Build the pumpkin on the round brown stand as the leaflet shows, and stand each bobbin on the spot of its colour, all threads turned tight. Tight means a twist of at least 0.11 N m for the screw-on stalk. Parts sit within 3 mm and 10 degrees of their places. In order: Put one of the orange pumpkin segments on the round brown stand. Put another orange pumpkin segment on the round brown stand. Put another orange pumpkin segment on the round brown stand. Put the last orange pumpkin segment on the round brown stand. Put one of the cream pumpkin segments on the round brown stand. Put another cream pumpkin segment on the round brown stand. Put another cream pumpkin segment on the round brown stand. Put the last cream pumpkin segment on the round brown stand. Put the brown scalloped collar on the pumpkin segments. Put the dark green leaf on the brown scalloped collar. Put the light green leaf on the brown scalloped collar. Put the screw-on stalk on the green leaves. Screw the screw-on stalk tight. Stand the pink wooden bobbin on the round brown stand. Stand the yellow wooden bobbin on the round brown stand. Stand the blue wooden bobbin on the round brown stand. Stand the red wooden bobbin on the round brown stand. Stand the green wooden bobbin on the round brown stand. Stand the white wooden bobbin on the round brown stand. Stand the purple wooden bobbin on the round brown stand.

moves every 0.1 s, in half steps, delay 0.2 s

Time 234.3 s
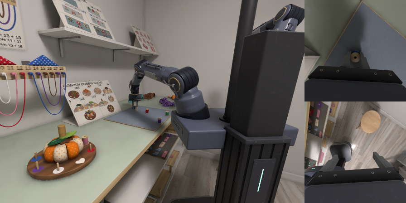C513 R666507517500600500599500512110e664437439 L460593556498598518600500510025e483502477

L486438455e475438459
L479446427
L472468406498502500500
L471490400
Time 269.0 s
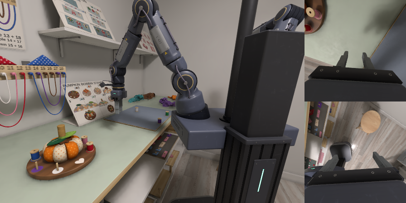C513 R666507517500600500599500512110e664437439 L454565440500600499510501600044e490444411

L565514594500510500500
L570514591500510498500
L573514588502510499500
L576514585502510500500
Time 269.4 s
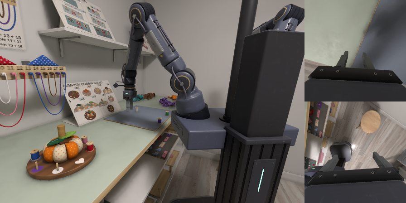C513 R666507517500600500599500512110e664437439 L466568461500600499517501599044e486447418

L581514582502510500500e487524561
L583514580500510500500e490528567
L584514576500510500500e497528571
L588514577500510500500
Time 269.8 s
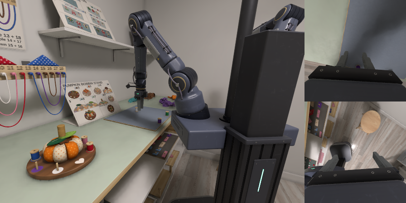C513 R666507517500600500599500512110e664437439 L482572479500600500524500597044e483452430

L591514572502510500500
L592512570502510499500
L592512568500510498500
L592514570500510500500e528534579
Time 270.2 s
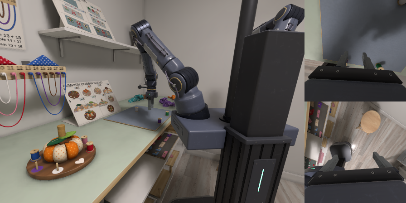C513 R666507517500600500599500512110e664437439 L500575495500600499531501595044e484457446

L590514568502510500500e533536576
L589512565502510500500e536536571
L573510553500508500500
L554508538500506498500
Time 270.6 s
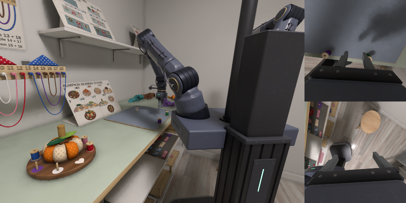C513 R666507517500600500599500512110e664437439 L519578509500600500537500593044e490464462

L528502519
hold
hold
L499500498
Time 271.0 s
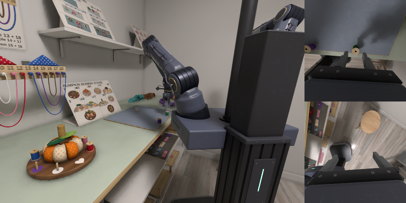C513 R666507517500600500599500512110e664437439 L530580518500600499541500591044e496469471

hold
hold
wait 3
L499518496
L499536496
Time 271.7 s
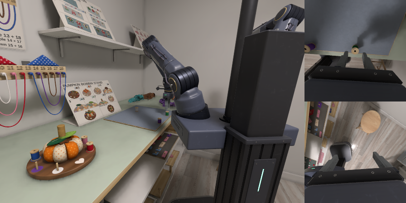C513 R666507517500600500599500512110e664437439 L530580518501600500542500591044e496469471

L501548496
L500548500501500502500
L500544498
L500532498
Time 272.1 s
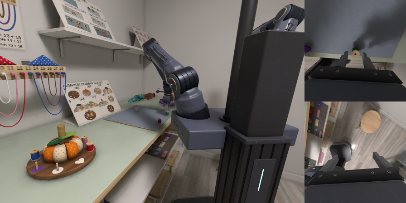C513 R666507517500600500599500512110e664437439 L530587517500600500541500591044e496472473

L499516498
hold
hold
hold
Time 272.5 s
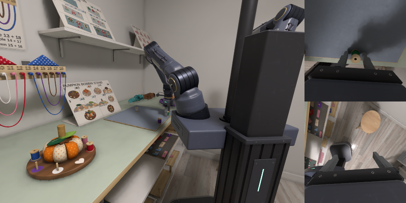C513 R666507517500600500599500512110e664437439 L530593517499600500542500591044e498476477

hold
L500500498500500500460
L500500498500500500460
L498498500500500500460
L498498500
L500498498500500498464
L500500498
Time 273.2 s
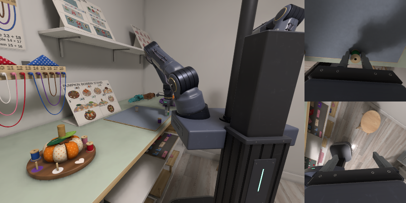C513 R666507517500600500599500512110e664437439 L530593517499600500542500591029e498476477

L497494497500500500500
L488474491
L476454480e476470463
L449452457
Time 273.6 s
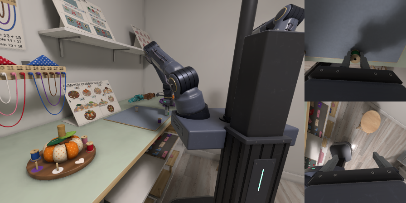C513 R666507517500600500599500512110e664437439 L530592517500600500542500591026e497476477

L424462440
L412472431
L410478429
L410482429
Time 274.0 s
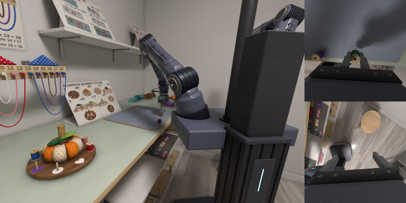C513 R666507516500600500599500512110e664437439 L518584508500600500542500591026e491468466

L409482428e462474421
L409482426
L409482424
L412482423
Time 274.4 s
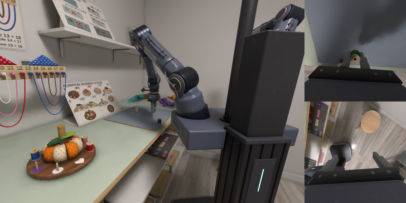C513 R666507517500600500599500512110e664437439 L500580494500600500542500591026e483461450

L416482424
L416482424
L416482424
L414482421e500486432
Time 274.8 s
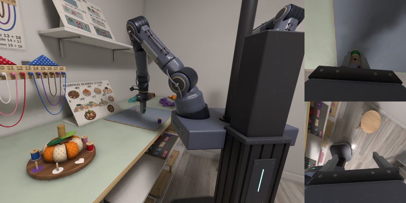C513 R666507516500600500599500512110e664437439 L482576479500600500542500591026e480455434

L416482422
L417482418
L419482418
L417482418
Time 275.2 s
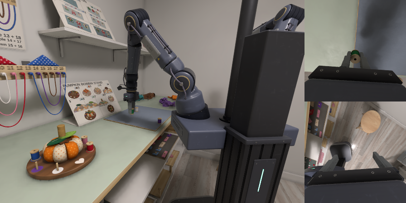C513 R666507516500600500599500512110e664437439 L465573463500600500542500591026e480452420

L417482418
L420480416
L420480414
L422482417e492508465
